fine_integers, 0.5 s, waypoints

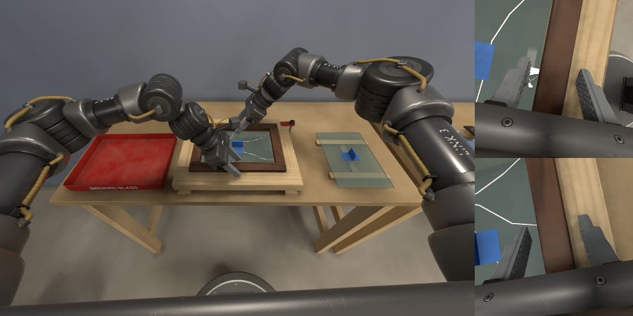R 670 -31 69, 3 59 -80, 100 -5 0, 54. L 473 -16 71, -3 -55 -83, -100 5 0, 54. Base. Head -2 50. Camera 127 -3 520, 64 -3 -77, -4 -100 0
67041,-3068,6901,-19048,-18161,-6270,5375,47310,-1624,7060,18321,-19291,5531,5351,0,0,0,-432,8743

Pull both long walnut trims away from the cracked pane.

67034,-3082,6947,-19047,-18161,-6278,1118,47292,-1639,7016,18328,-19290,5532,1351,-2,0,2,-415,8741
